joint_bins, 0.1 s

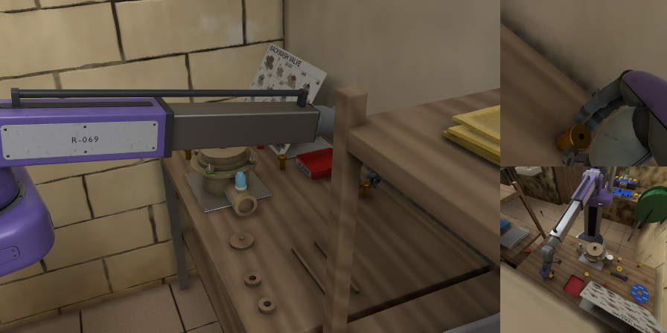R joints 9 79 315 -2 -47 5, 917 -129 43, -9 2 -100, 97 -22 -9, 29, tips 15 26 122, 24 70 123, 6 69 123, -9 31 79, -18 32 71. Torso joints 702. Base. Camera 89 -831 694, 48 73 -49, 83 -56 -4

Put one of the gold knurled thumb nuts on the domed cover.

128 128 128 128 128 128 59 128 129 128 128 127 128 128 127 128 128 128 128 128 128 128 128 128 128 128
